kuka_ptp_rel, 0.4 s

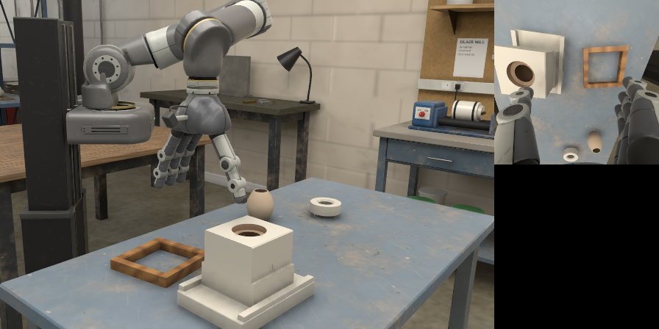R joints 1 68 -88 118 44 93 81, 284 -411 198, 0 -1 -100, -71 71 -1, 152, tips 0 -93 176, 30 91 178, 0 91 178, -30 90 178. Torso joints 894. Base. Camera 242 -1331 459, 14 96 -23, 99 -13 3

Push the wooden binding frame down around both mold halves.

PTP_REL {A1 0.46, A2 0.94, A3 4.16, A4 13.36, A5 10.08, A6 -8.28, A7 -14.23}
GRIP(151.8)
